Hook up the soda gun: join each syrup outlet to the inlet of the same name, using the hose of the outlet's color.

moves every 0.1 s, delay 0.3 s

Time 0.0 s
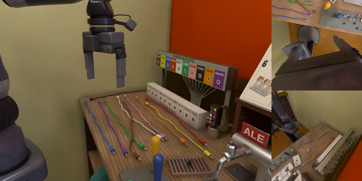C519 R481538373499600500577501436110e398474382

hold
B502502496
B507509484
B514518469
B521526454
B526531444
B530534436
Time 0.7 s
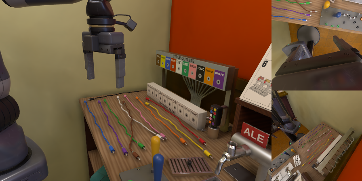C519 R480538373499600500573501432110e397474386

B532537430
B531537432
B530536434
B527531442
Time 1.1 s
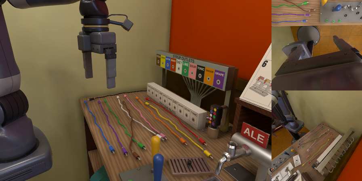C519 R477538374499600500561501421110e397474397

B523526451
B516519465
B508510481
hold
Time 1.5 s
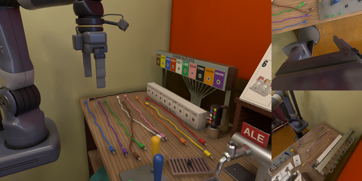C519 R473538376499600500544500410110e400474417

hold
hold
hold
hold
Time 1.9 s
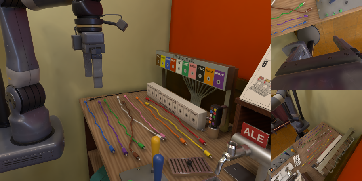C519 R472538376499600500541501409110e401474419

R503501511500500500460
R507502523500500499460
R512504539502500496460
R516505553504500493460
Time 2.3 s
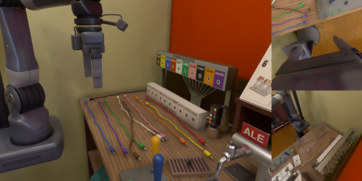C519 R473538377499600500541501409105e401474420

R519506561505500489460
R519506563506500487460
R519505564507500486460
R519505563507500486466
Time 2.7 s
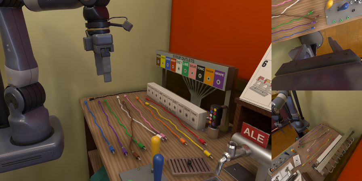C519 R479540398509599504541500409069e395474423

R519506563507500486500
R520506563507500487500
R520505563507500487500
R519505563507500486500
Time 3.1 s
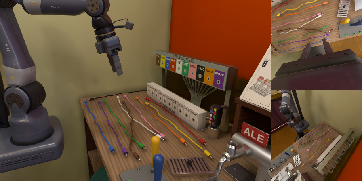C519 R488543426529595513541500409033e388474423

R519506563507500486500
R519506563507499486500
R519506564507499486500
R519506562506500487500
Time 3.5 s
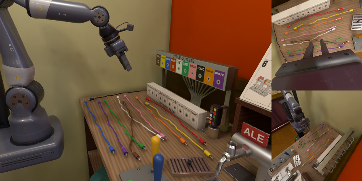C519 R496546453547586521540500409026e389474421

R517505556505500489500
R514504546504500492500
R510503533
R507502521
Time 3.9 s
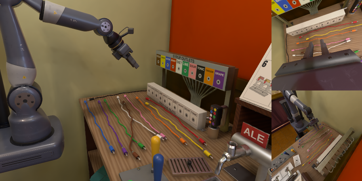C519 R504549479562574527541499409026e400474425

R503501510501499499500
hold
hold
R500499499
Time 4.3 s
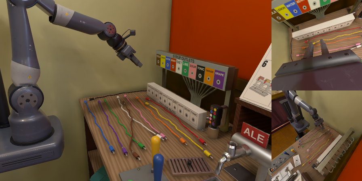C519 R507550490564571529541500409026e405475429

hold
hold
R500499498
hold
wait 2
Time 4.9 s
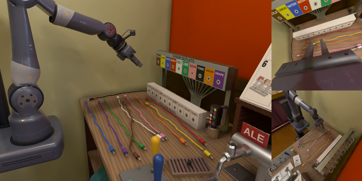C519 R507550490564571529541500409026e405475429

R503505491500502500500
R507512482500506501500
R512519472499514503500
R514525465499523504500
R516528461499528504500
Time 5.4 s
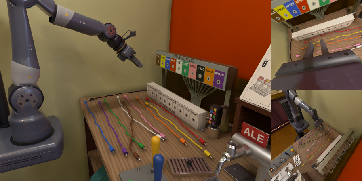C519 R509552486565571526537500407026e406475429

R516528460499529505500
R516529459500530505500
R516528459501530505500
R515528459501530505500
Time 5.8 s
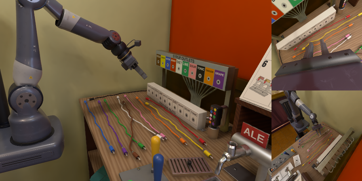C519 R515564470565576500500500400026e414476433

R515529459502531505500
R514529460503531504500
R514529460503530504500
R513530461503529504500
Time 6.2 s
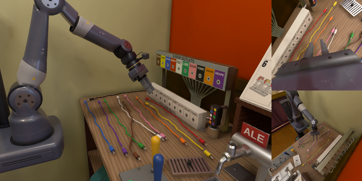C519 R522577452553581474455500411026e428481438

R513532462503529504500
R511529468503524502500
R508526475503518501500
R505521483502511501500
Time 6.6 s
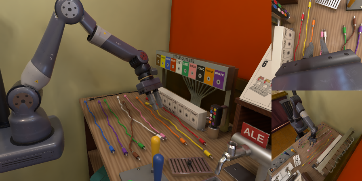C519 R528590435531585458420499439026e445490439

R503515491
R501508497
hold
hold
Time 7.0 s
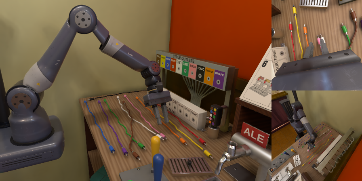C519 R531600427522587456411499455026e454496437

hold
hold
hold
R498499500
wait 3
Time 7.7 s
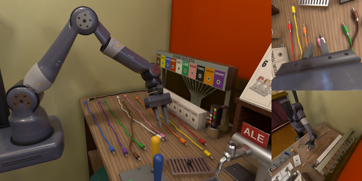C519 R531601427522587456411499454026e454497437

R499503498500500500494
R499508497
R500515496500501499500
R500518496499501499500
R499515497
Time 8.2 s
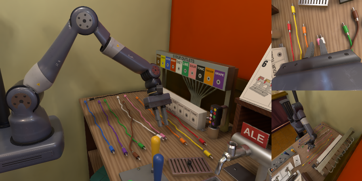C519 R531603427522587456411499454020e455497437

R500509499
R503504501
R506502503
R504505502
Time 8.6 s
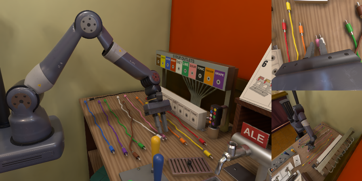C519 R531609426522586455411500455020e458500438

R501509501
R500510500501500500480
hold
hold
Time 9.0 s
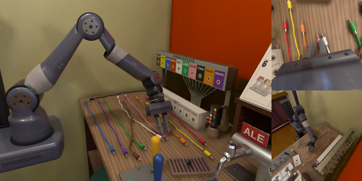C519 R533609427523586454411500455020e460502439

hold
hold
hold
hold
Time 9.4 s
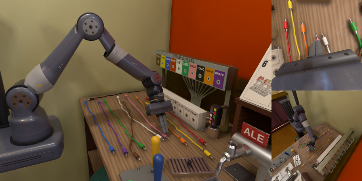C519 R533609427523586454411500455000e460502439

hold
hold
R497503498
R497497498501500502510
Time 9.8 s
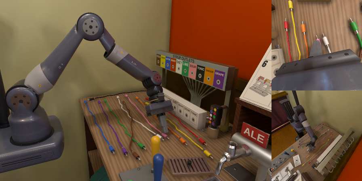C519 R534609427524586454411501455000e460502439

R498490499501500501508
R498485499501500500526
R497488499
R497492499
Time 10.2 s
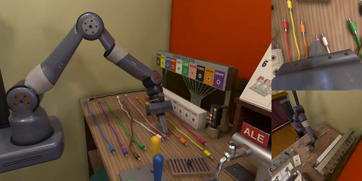C519 R533608427522586455411500455006e458501438

R498495499
hold
hold
hold
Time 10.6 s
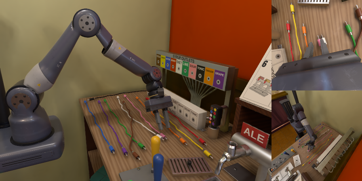C519 R532604427522587455411500455026e456498437

R497502502
R495504506
R494507510
R493511511499499500500
R493514509
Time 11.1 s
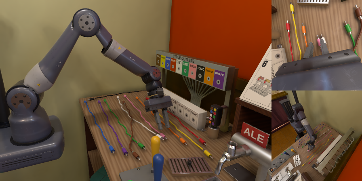C519 R531605428522587455411500455026e456498438

R496513505500499500500
R498509502
R499507501
R504503502
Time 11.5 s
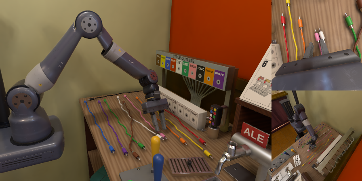C519 R529610432523586455411499454026e458500441

R508501504
R509500504
R507499504
R502499500
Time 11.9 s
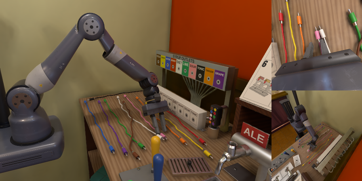C519 R531612433523586455411499454026e459502442

R496499495
R497499490
R502499488
R505500487
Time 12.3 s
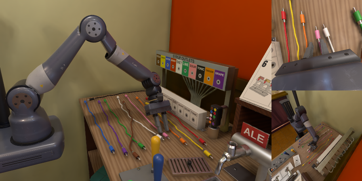C519 R532612433523586455411499454026e460503442

R505501488
R502500493
R500499497
hold
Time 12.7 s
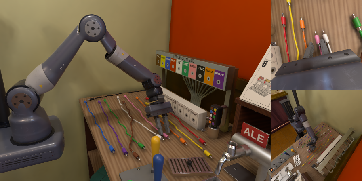C519 R534612428523586455411499454026e461503439

R499499500500500500474
hold
hold
hold
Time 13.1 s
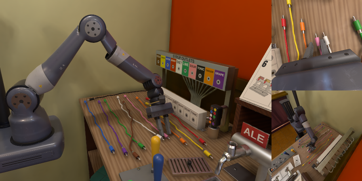C519 R534612428523586455411499454021e461503439

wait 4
R500490499
R500480500500497500500
R500474501500487500500
R502474503500477500500
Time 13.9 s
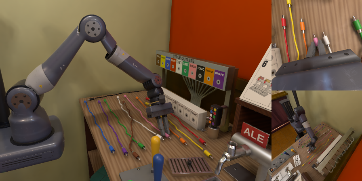C519 R534612428523586455411499454013e460503439

R504474507500472500500
R505477511500471500500
R507481516500469500500
R508487519500470500500
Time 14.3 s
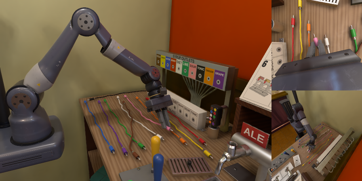C519 R535601429533586462425499434013e452494436

R510492523500469500500
R510497524500469500500
R510501524500470500500
R510504523500469500500
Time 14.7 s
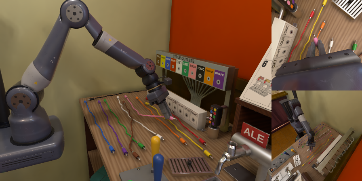C519 R538594437546587481462499407013e447490434

R511508521500469500500
R512512518500470499500
R513516514500476499500
R514519510500482500500
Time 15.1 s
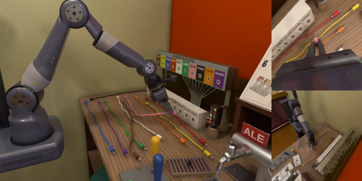C519 R543595447550587503508499400013e450492433

R513515507500490500500
R510508505
R505502503
hold
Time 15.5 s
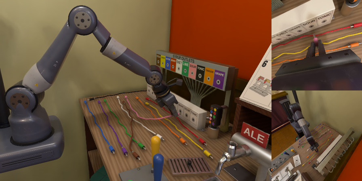C519 R549603453546587519539500408013e458499432

R499499499
hold
hold
hold
